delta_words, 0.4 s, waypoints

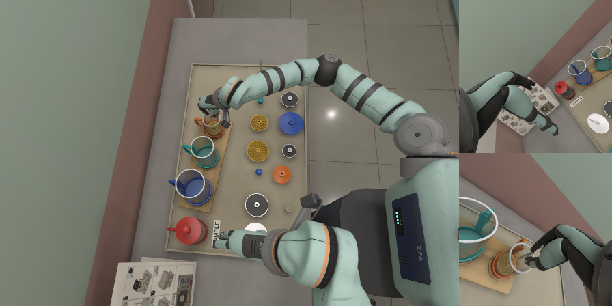R -119 815 414, 0 100 0, -91 0 41, 6, tips 12 26 104, 13 53 105, 6 37 62. L -4 543 4, 0 100 0, 100 0 -7, 81, tips 13 10 103, 18 -89 104, 3 -90 105. Base. Camera 1854, -6 95 32, 100 7 0

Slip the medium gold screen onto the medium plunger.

R right 30 up 20 tipaway 0 open 2t501497500i500502500m500500501 L near 1 tipaway 0 B500500500
